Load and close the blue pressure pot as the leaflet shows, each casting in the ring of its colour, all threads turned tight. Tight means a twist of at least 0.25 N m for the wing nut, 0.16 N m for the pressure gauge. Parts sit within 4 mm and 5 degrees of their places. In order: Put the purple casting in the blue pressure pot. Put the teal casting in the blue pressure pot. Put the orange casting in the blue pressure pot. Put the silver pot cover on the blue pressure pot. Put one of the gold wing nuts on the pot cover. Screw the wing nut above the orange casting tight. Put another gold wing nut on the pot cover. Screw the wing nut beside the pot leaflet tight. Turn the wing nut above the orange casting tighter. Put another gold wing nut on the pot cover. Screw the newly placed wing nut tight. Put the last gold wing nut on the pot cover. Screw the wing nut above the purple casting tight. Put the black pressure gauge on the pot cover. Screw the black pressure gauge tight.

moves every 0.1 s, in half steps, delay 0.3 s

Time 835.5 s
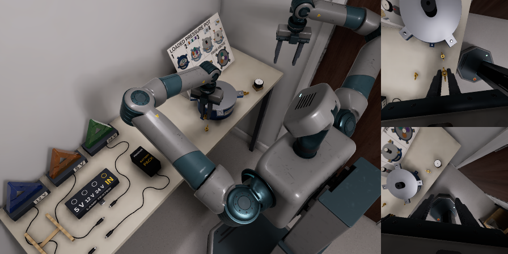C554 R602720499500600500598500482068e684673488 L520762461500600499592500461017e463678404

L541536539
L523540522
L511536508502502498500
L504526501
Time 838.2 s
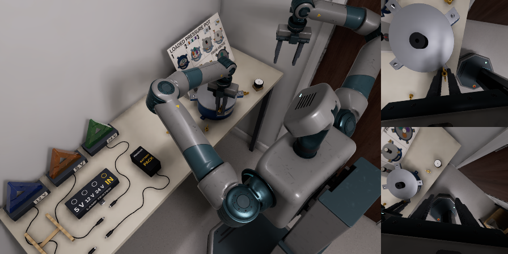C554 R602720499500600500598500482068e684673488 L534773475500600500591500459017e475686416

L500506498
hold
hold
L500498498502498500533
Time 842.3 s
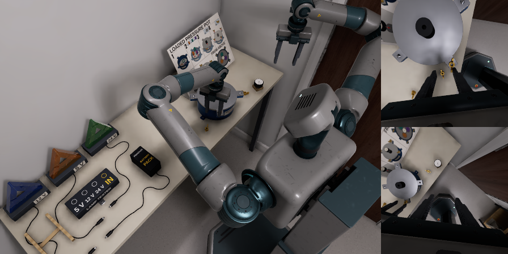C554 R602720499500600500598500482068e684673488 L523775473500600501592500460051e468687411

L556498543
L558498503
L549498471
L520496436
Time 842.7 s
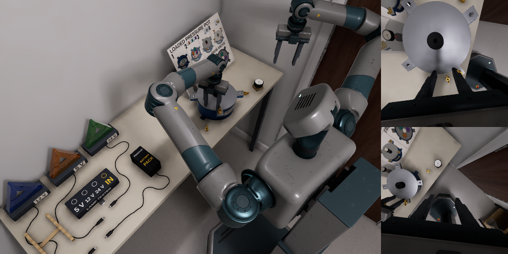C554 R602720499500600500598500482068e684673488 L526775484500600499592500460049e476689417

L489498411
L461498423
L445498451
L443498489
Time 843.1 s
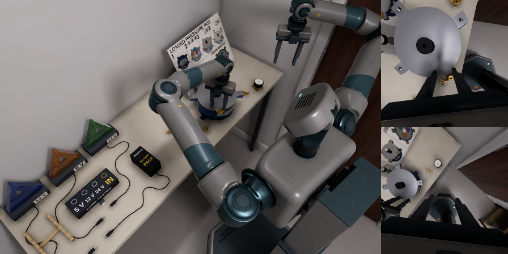C554 R602720499500600500598500482068e684673488 L531775478500600501592501460050e475687416

L452498521
L479498559
L511498585
L539498573
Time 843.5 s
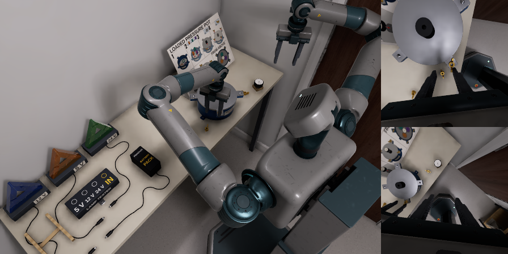C554 R602720499500600500598500482068e684673488 L523775473500600500592500460051e468687411

L556498545e560504542
L558498505
L550496475
L526496449
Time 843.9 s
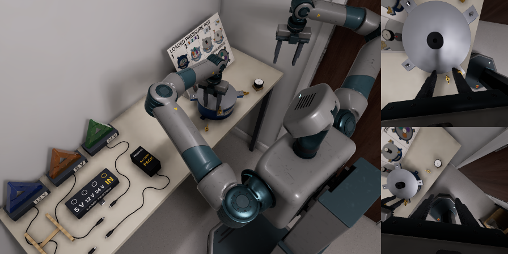C554 R602720499500600500598500482068e684673488 L526775484500600499591500460049e476690417

L506498436
L504500446
L513504466
L517502484
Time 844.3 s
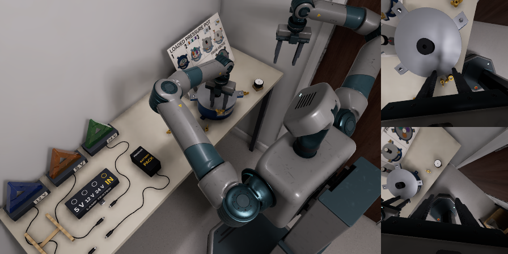C554 R602720499500600500598500482068e684673488 L532775479500600501592501460049e476687417

L513502494
L507500497
hold
hold
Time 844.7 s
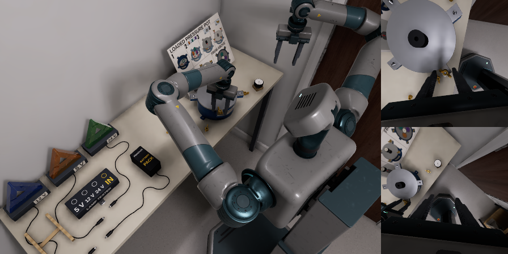C554 R602720499500600500598500482068e684673488 L534775475500600500592500460050e475687416

R480504487500500500476 L501474496
R459512478 L499450494
R427524463500502500500e443458518 L496428485
R402534451e419448524 L489420468
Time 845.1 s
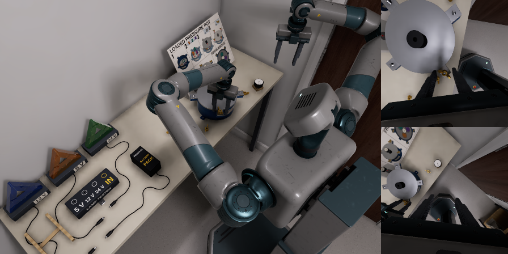C554 R602720499500600500598500482055e684673488 L534775475500600500592500460050e475687416

R385544442500504500500e399442527 L481418438
R376548437500504500500 L473418413
R374550434500506500500 L470422392
R372550436 L468426382e441440422
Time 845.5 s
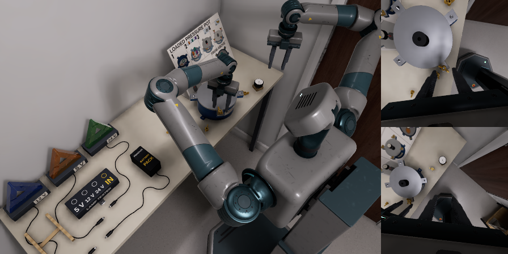C554 R589725493500600500598500480044e673665491 L533764471500600500592500460050e473680412

R372552436500506502500 L466430377
R372552438e354470518 L464430375
R370550438499506504500e349476511 L464432375
R368548439e346482505 L465432373
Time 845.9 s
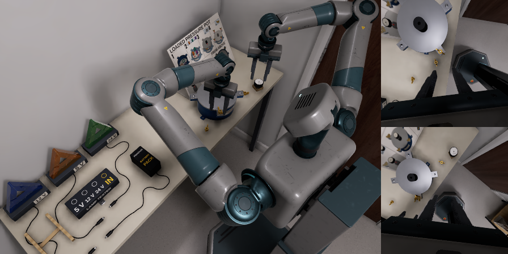C554 R569733484501600500597499478044e652657495 L528752454500600501592501460050e463670400

R365544443500504502500e342490500 L465432373
R364544447500504502500e341498494 L465432373
R368550451500506502500 L464432375
R375562457 L466432375
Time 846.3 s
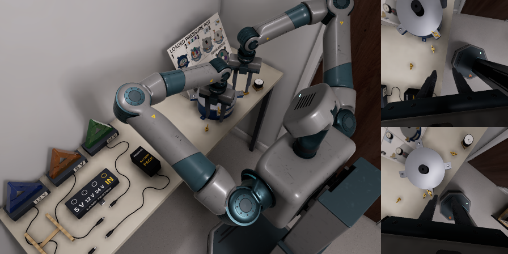C554 R549741475501600500597499475044e628653496 L522741435500600501592501460050e455662385

R392584463500506502500 L466432375
R411606470 L466432377e466472379
R437624478500506502500 L469438386
R456632485 L475446401
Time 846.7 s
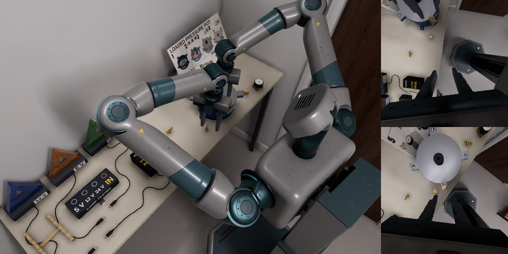C554 R529751468501600500596499473044e604655495 L517731416500600501592501460050e448656367

R473628492500504502500 L482458422
R484618496500504502500 L488470446
R492600497e461556506 L495482469
R498582498
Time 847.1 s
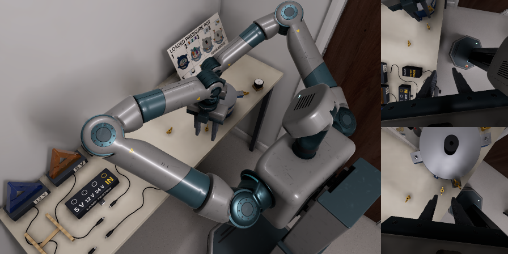C554 R520770465501600500595499470044e590666496 L512722400500600501592501460050e444653350

R500560498
R502542498502500502500
R502524498
R502512500 L502498498
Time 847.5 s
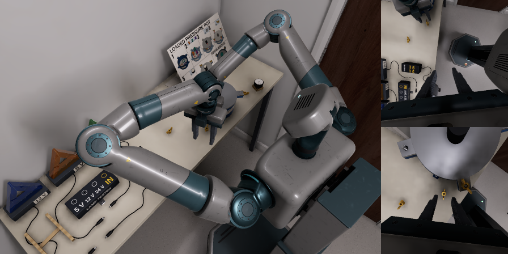C554 R519785465501600500595499469044e584674497 L511720396500600500592500460050e443653346

hold
hold
hold
hold
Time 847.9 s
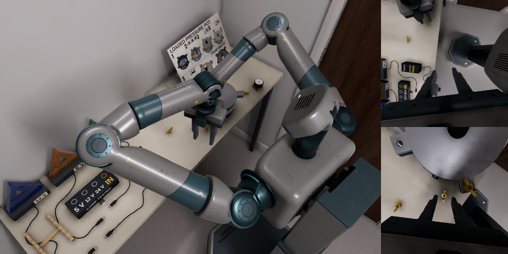C554 R519788465500600500595500469044e583675497 L511720396500600500592500460050e443653346

hold
L504498501
L506498501
hold
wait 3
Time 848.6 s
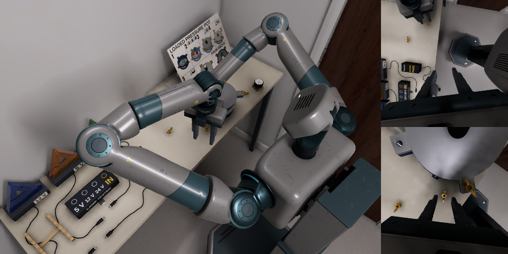C554 R518788465500600500595500469044e583675497 L511720396500600500592500460050e443652346

R502516500
R501534504
R501546504500498500500
R502548502
R502538500
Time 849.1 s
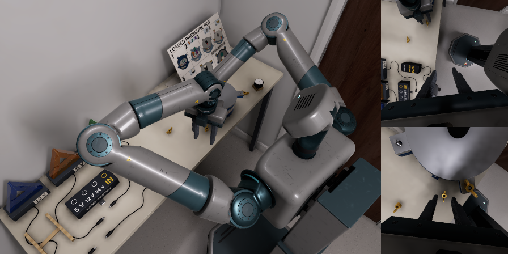C554 R518790465500600500595500469044e583677497 L511720396500600500592500460050e443652346

R502528498
R502516498
hold
hold
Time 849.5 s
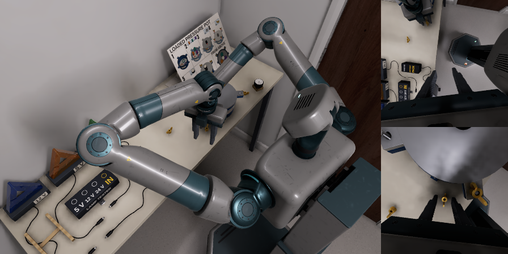C554 R518797466500600500595500470044e581681498 L511720396500600500592500460050e443652346

hold
hold
R502498498500500500460
R502498498500500500460
R502498498500500500463
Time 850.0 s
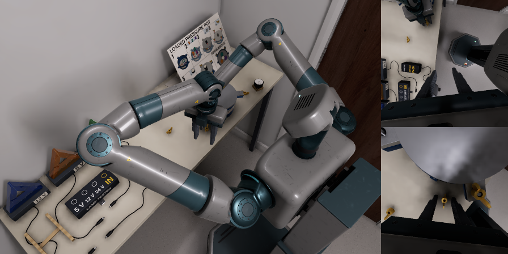C554 R518798466500600500595500470044e581682498 L511720396500600500592500460050e443652346

hold
R502484500
R500460500500498500500
R499422504500482500500
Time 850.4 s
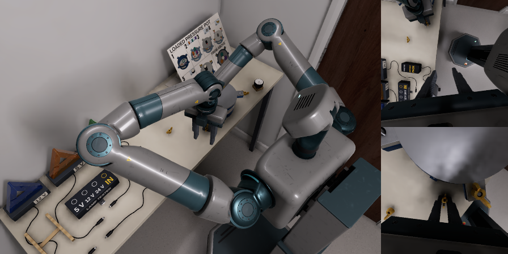C554 R518798466500600500595500470017e581682498 L511720396500600500592500460050e443652346

R497386510500456500500
R490368523500434500500
R481368542500424500500e538452500
R470388564500422500500e528474502
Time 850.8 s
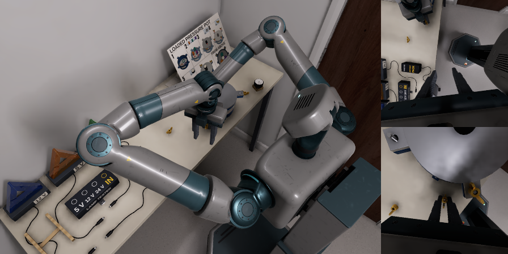C554 R518789466500600500597500478017e584677497 L511720396500600500592500460050e443652346

R456418586500422500500e513500506
R453446608500420500500e504524511
R460468627500416500500e504540515
R484478641500412502500e519542521
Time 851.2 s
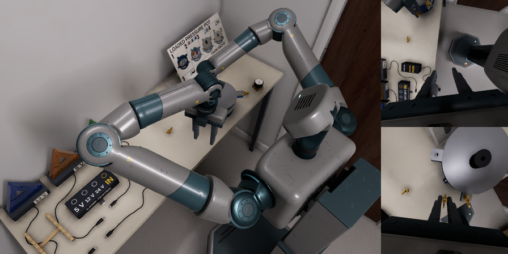C554 R514770475500600500598500519017e589671498 L511720396500600500592500460050e443652346

R517480650502408502500
R549478653502406502500 L504498499
R570478652502404502500
R577478645502406500500
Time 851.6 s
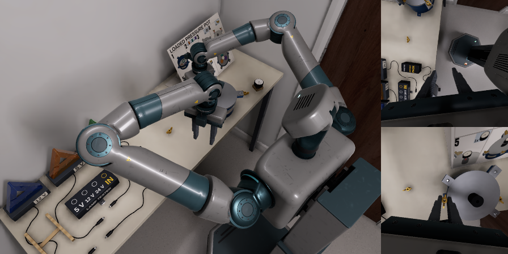C554 R509766496500600499579500561017e592677501 L511720396500600500592500460050e443652346

R576482635502412500500
R571490618502424500500
R562502600502438500500
R549520576502456500500
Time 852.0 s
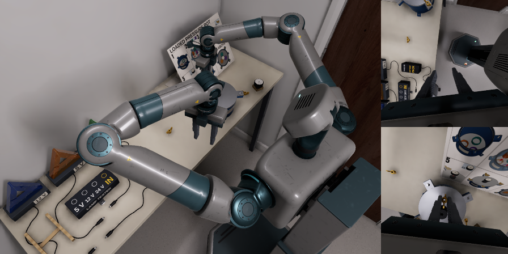C554 R520763519500600499540501592017e604682506 L511720397500600500592500460050e443652346

R533536552500474498500
R520542529
R508538513
R504528503
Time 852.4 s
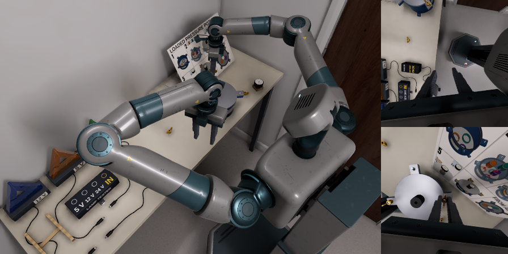C554 R528765533500600500512501599017e609686508 L511720397500600500592500460050e443652346

hold
hold
R502500498
hold
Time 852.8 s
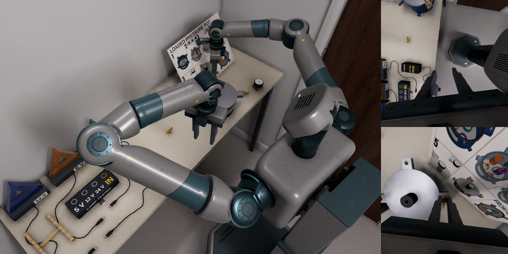C554 R529770535501600500510500599017e609689508 L511720397500600500592500460050e443652346

hold
R502504498
R502510498
R503514496e494504499
R502514498
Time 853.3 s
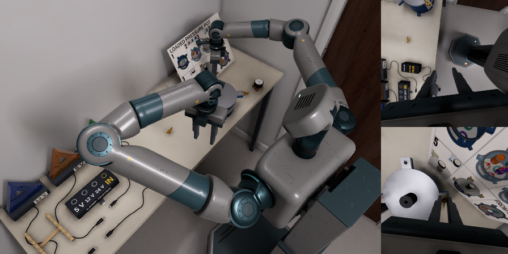C554 R529771535500600500511500599017e609690508 L511720397500600500592500460050e443652346

R500512498
R500510498
hold
hold
